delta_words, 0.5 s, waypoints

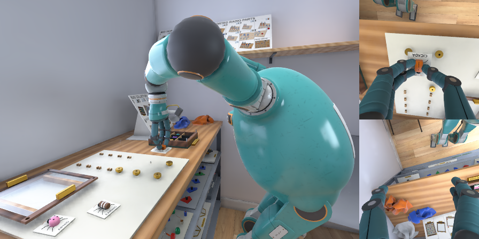R 323 54 1183, 0 100 0, -52 0 -86, 126, tips 0 -75 146, 12 74 147, -12 74 147. L -71 192 603, 1 100 8, -33 8 -94, 11, tips 0 14 146, 12 -15 147, -12 -15 147. Base. Camera 299, -1 17 98, 100 3 0

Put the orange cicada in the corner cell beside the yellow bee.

R right 0 tipaway 0 L right 46 away 181 tipaway 2 tipleft 1 close 11t500491496i500507498m500507497 B500500500
